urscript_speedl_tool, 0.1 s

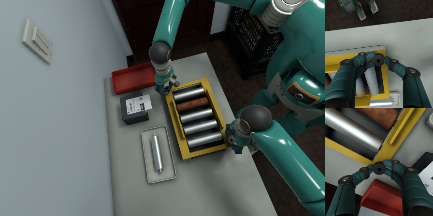R -62 669 400, 1 100 0, -69 1 -72, 19, tips 0 -19 145, 12 17 147, -12 17 146. L 185 664 148, 0 100 -1, 5 -1 -100, 19, tips 0 19 145, 12 -16 146, -12 -17 146. Base. Camera 1547, -12 90 41, 99 13 0

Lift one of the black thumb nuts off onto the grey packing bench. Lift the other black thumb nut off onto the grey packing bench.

speedl(in_tool([0.000, -0.001, -0.060, 0.01, 0.01, 0.05]), a=5) # right
rq_move(247) # right
set_thumb([0.000, -0.039, 0.020]) # right
set_index([0.000, 0.032, 0.012]) # right
set_middle([0.000, 0.032, 0.012]) # right
speedl(in_tool([0.002, 0.004, -0.048, 0.00, 0.00, 0.00]), a=5) # left
rq_move(246) # left
set_thumb([0.000, 0.032, 0.019]) # left
set_index([0.000, -0.021, 0.009]) # left
set_middle([0.000, -0.035, 0.011]) # left
set_base([0.000, 0.000, 0.00])
